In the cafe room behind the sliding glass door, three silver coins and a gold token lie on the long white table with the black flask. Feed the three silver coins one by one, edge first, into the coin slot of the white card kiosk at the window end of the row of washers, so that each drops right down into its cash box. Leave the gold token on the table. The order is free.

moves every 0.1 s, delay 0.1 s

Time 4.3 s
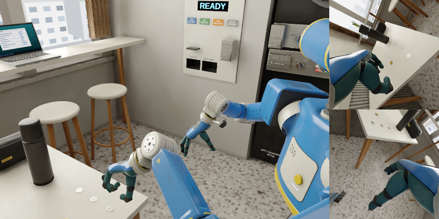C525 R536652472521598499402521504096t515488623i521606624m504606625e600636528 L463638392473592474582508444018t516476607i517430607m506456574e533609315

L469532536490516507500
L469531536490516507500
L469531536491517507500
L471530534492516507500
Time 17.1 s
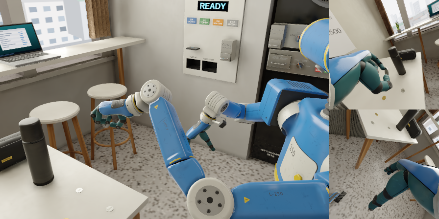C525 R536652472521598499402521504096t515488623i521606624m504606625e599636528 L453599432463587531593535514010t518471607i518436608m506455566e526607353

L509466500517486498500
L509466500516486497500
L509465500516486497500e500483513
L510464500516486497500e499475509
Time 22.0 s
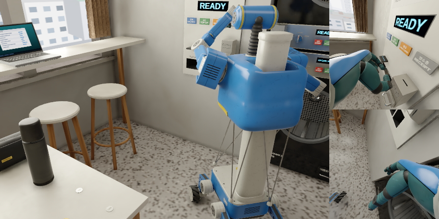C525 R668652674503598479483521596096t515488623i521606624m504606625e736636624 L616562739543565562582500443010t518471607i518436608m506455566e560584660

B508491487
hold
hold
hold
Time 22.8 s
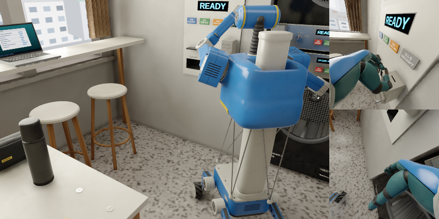C525 R675652676503598479487521597096t515488623i521606624m504606625e741636623 L626562743546565560579500439010t518471607i518436608m506455566e568584667

hold
hold
hold
L500502504e499495500
L501506510e499493500
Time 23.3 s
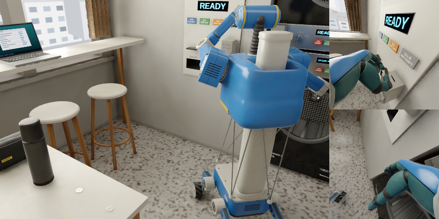C525 R676652676503598479487521597096t515488623i521606624m504606625e741636623 L626562743546565560579500439010t518471607i518436608m506455566e568584667

L501509514499499501500e502495499
L501510516e507496500
L502513518499499501500
L503516521499499501500
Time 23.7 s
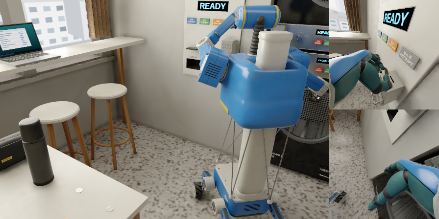C525 R675652676503598479487521597096t515488623i521606624m504606625e741636623 L627565748545566560580500440010t518471607i518436608m506455566e568582666

L503520523498498501500
L503522523498498501500
L503523520498498502500t499498499i501505497
L502521516t499499499i501505498m500500499
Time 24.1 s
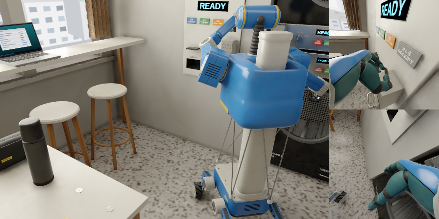C525 R676652676503598479487521597096t515488623i521606624m504606625e741636623 L628573756543568559581499442010t518471607i518436608m506455566e573583666

L501518511
L500516507
L500515504
L499513502m500500501
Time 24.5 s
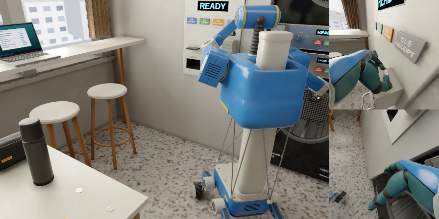C525 R676652676503598479487521597096t515488623i521606624m504606625e741636623 L629581762541570559582500442011t517472607i518436608m506455565e576585666

L499508500
hold
hold
hold
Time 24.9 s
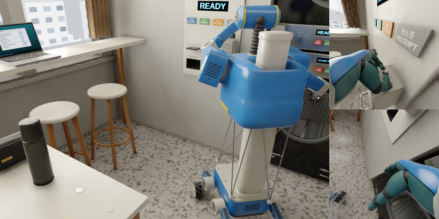C525 R676652676503598479487521597096t515488623i521606624m504606625e741636623 L629585763541570559582500442011t517472607i518436608m506455566e576588666

hold
hold
L498498498
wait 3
L500500499
L500502499499500500500
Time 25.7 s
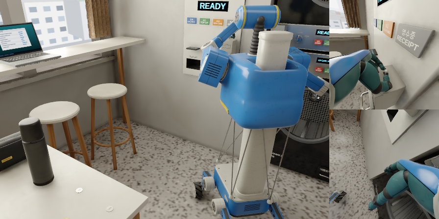C525 R675652676503598479487521597096t515488623i521606624m504606625e741636623 L629585763541570559582500442011t517472607i518436608m506455566e576588666

L500505499
L499505499
L499505499
L499503499
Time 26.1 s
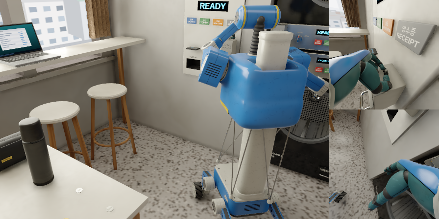C525 R676652676503598479487521597096t515488623i521606624m504606625e741636623 L629587763541570558582500442011t517472607i518436608m506455566e576589666

L499502498
hold
hold
hold
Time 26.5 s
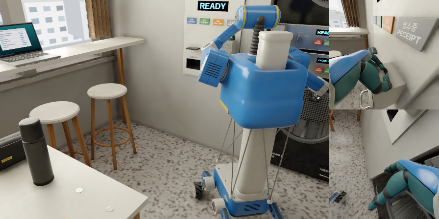C525 R676652676503598479487521597096t515488623i521606624m504606625e741636623 L629588763541570558582500442011t517472607i518436608m506455566e576590666

L499498499t500499499i500502499
Lt499500500i500501500
Lt500502500i500498500
Lt500505501i500495500
Lt500505500i499493500m500500502
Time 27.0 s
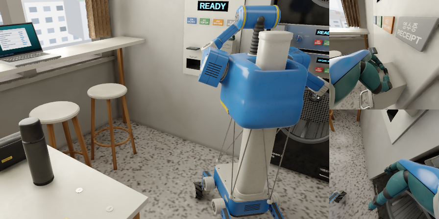C525 R676652676503598479487521597096t515488623i521606624m504606625e741636623 L629588763541570558582500442011t517472607i518436608m506455566e576590666

Li499495500m500501505
Lt500501499m500500505
Lm500501505
L497496496m500500504
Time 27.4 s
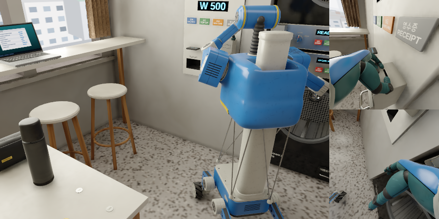C525 R676652676503598479487521597096t515488623i521606624m504606625e741636623 L629588763541570558582500442019t517477607i517430608m506456570e576590666

L494491493
L489487489
L484486485
L476490480499501503500e473502502
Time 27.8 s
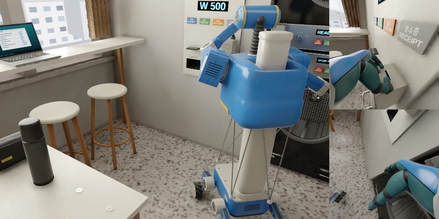C525 R676652676503598479487521597096t515488623i521606624m504606625e741636623 L628586761541570558582500443019t517477606i517430608m506456574e574590666

L468493476497504506500
L459498473495506510500
L453505470494508513500
L449510469493509515500
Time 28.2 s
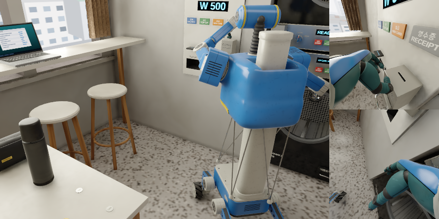C525 R676652676503598479487521597096t515488623i521606624m504606625e741636623 L617584753539574555579504439019t517477606i517430608m506456574e561592667

L448514469492510516500
L448517470492510516500e450510487
L449520471491510517500
L451521472491510517500
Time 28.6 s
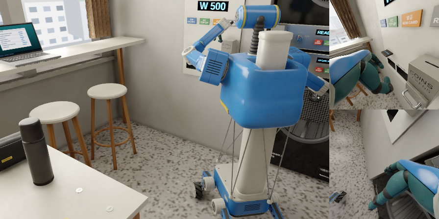C525 R675652676503598479487521597096t515488623i521606624m504606625e741636623 L598589742529585544570513430019t517477606i517430608m506456574e542597664

L451522472491511518500
L453523473492511518500
L453523474491511518500
L454524475491510517500
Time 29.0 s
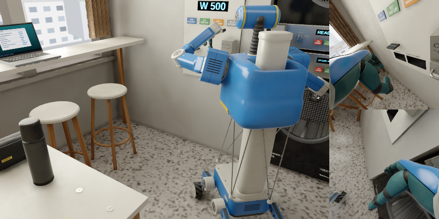C525 R675652676503598479487521597096t515488623i521606624m504606625e741636623 L579598731513594532556520419019t517477606i517430608m506456574e525600656

L455524476491510517500e463502472
L456525476492510517500
L456525476492511517500
L455527476492511517500
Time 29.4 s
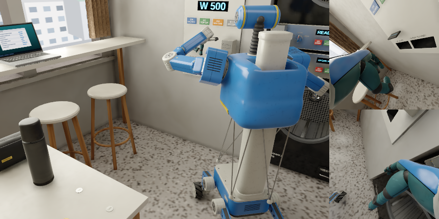C525 R675652676503598479487521597096t515488623i521606624m504606625e741636623 L563607723497597522541522412019t517477606i517430608m506456574e511602646

L455527476491510517500
L454529475491510518500
L455529475492510518500
L454530475492511517500
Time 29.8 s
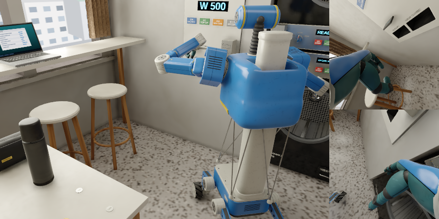C525 R675652676503598479487521597096t515488623i521606624m504606625e741636623 L546617714477596514524519405019t517477606i517430608m506456574e499603633

L454530475492510517500e477492457
L453531475492510516500e480489456
L454531474492509516500e481487454
L456529476493509514500
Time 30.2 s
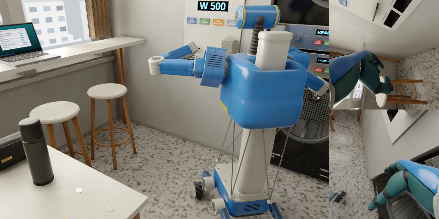C525 R675652676503598479487521597096t515488623i521606624m504606625e741636623 L525631704455589509504512401019t517477606i517430608m506456574e490600616

L460527478494508513500
L465524481495507511500
L469522483496505509500
L476516486497504507500
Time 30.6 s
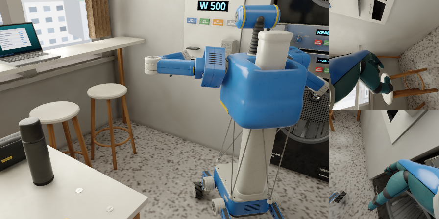C525 R675652676503598479487521597096t515488623i521606624m504606625e741636623 L509641696441580508492504400019t517477606i517430608m506456574e485596601

L487508492
hold
hold
hold
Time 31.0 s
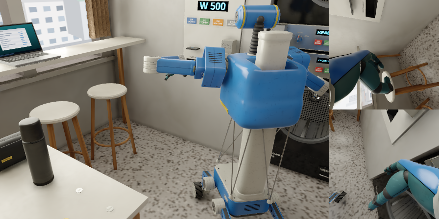C525 R675652676503598479487521597096t515488623i521606624m504606625e741636623 L503646692436577508488500401019t517477606i517430608m506456574e484593596

hold
hold
L501498500
L502499500
hold
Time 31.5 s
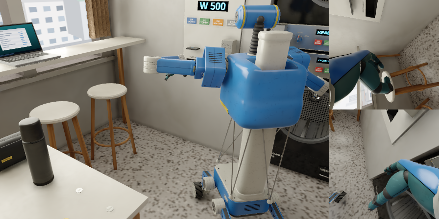C525 R675652676503598479487521597096t515488623i521606624m504606625e741636623 L503646692436577508488500401019t517477606i517430608m506456574e484594596

hold
L500498499
hold
B500500502
B500502507
B501504514
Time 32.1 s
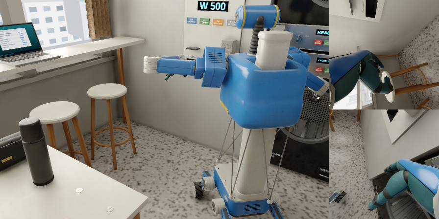C525 R675652676503598479487521597096t515488623i521606624m504606625e741636623 L503646692436577507489500401019t517477606i517430608m506456574e484594596

B501506522
B502508530
B502511538
B502513545
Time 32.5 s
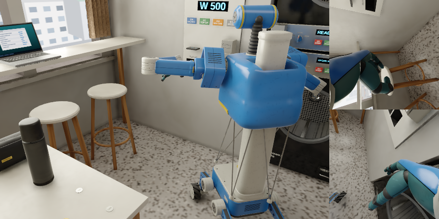C525 R667652679504598479481521596096t515488623i521606624m504606625e736636630 L494645686436577504494500400019t517477606i517430608m506456574e481594588

B502514552
B503515559
B503517565
B503519570
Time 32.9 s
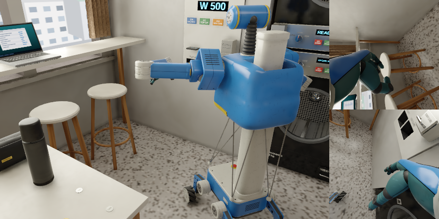C525 R645652684507598480468521592096t515488623i521606624m504606625e721636646 L473645666436577495509500400019t517477606i517430608m506456574e474594568

B503520574
B503521578
B503523583
B503523585
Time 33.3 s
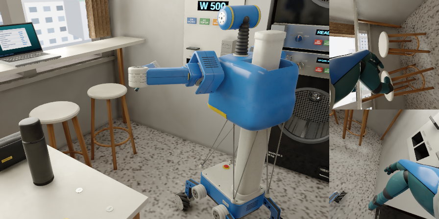C525 R613652687511598482449521583096t515488623i521606624m504606625e695636665 L449645633439577481529500404019t517477606i517430608m506456574e470594537

B503524588
B503524588
B503524589
B503524589
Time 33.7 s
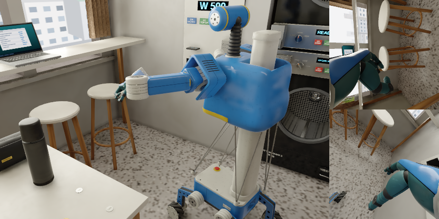C525 R575652680515598485430521568096t515488623i521606624m504606625e660636679 L429646588445577467552500414019t517477606i517430608m506456574e474594500

B503524588
B503523585
B503523584
B503522581
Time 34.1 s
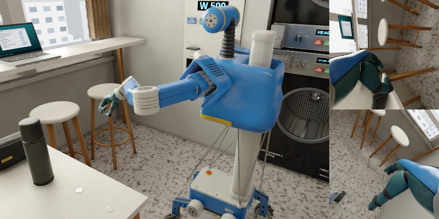C525 R544652667518598489417521551096t515488623i521606624m504606625e622636685 L422646545454577456569500428019t517477606i517430608m506456574e486594465

B503521577
B503519572
B502518567
B502516561
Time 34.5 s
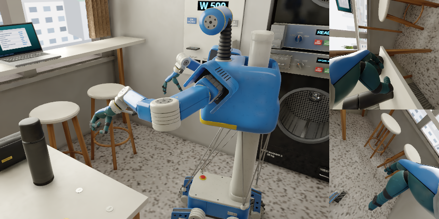C525 R513652644520598494407521529096t515488623i521606624m504606625e588636681 L425646494466577446585500448019t517477606i517430608m506456574e504594437

B502515556
B503513549
B502512541
B502509534
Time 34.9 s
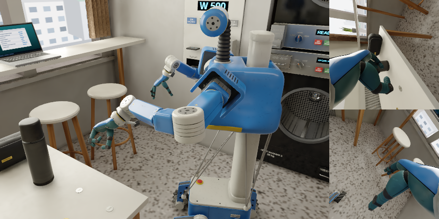C525 R496652625521598497403521514096t515488623i521606624m504606625e565636675 L434646464475577441593500462019t517477606i517430608m506456574e521594420

B501507527
B501505519
B500503511
hold
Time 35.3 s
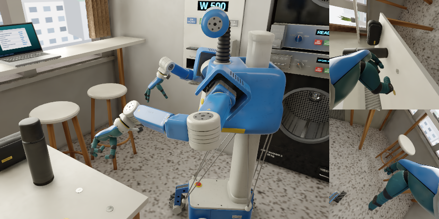C525 R489652615521598499402521506096t515488623i521606624m504606625e554636670 L440646449480577439595500470019t517477606i517430608m506456574e531594412

hold
hold
hold
hold
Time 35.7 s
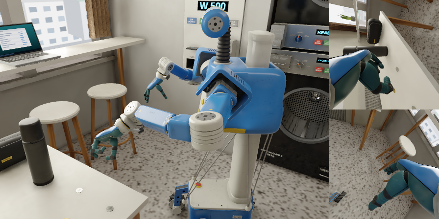C525 R489652614521598499402521505096t515488623i521606624m504606625e553636669 L441646448481577439596500471019t517477606i517430608m506456574e532594412

hold
L491502493500501500500
L482506487
L474511481500502500500
L472514480500502500500
